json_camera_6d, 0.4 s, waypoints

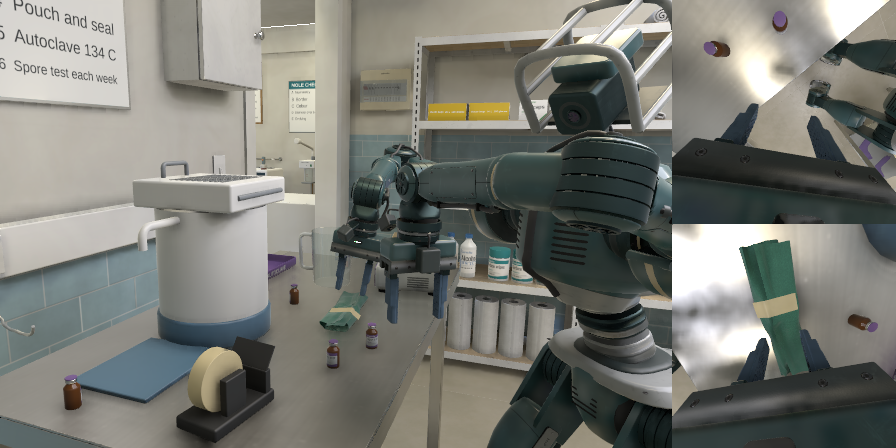R 33 137 1081, -17 96 21, -96 -21 20, 44. L 128 142 795, -1 98 18, 96 -4 28, 70. Base. Camera 379, 1 -99 -17
{"right": {"position": [0.033, 0.137, 1.081], "rotation": [-0.241, 0.161, -0.957, -0.955, -0.213, 0.205], "gripper": 0.044}, "left": {"position": [0.128, 0.142, 0.795], "rotation": [-0.286, -0.177, 0.942, 0.958, -0.044, 0.283], "gripper": 0.070}, "base": [0.000, 0.000, 0.000]}

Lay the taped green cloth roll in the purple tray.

{"right": {"position": [0.038, 0.170, 1.084], "rotation": [-0.245, 0.156, -0.957, -0.953, -0.220, 0.208], "gripper": 0.044}, "left": {"position": [0.128, 0.142, 0.796], "rotation": [-0.286, -0.177, 0.942, 0.958, -0.044, 0.283], "gripper": 0.070}, "base": [0.000, 0.000, 0.000]}
